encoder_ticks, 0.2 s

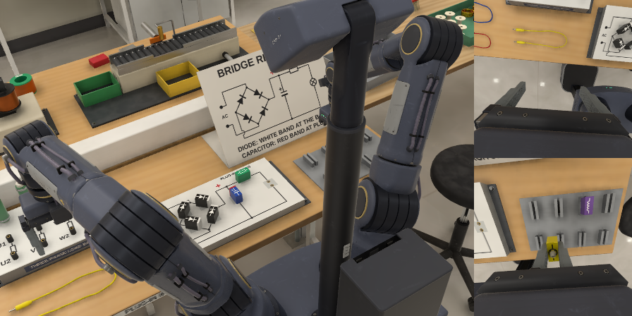R joints 24 16 8 108 -27 54 0, 397 -351 111, 0 0 -100, 0 -100 0, 19. L joints 0 -13 -15 101 -23 86 -14, 287 392 290, 0 0 -100, 0 -100 0, 110. Torso joints 530. Base. Camera -459 377 1015, 68 -33 -65, -49 -87 -8
2315,2228,2137,3275,1739,2662,2044,19,2053,1902,1879,3202,1789,3026,1883,110,530,0,0,2048

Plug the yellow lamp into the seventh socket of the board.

2231,2250,2156,3295,1723,2663,2164,0,2053,1902,1879,3202,1790,3026,1883,110,530,0,0,2048
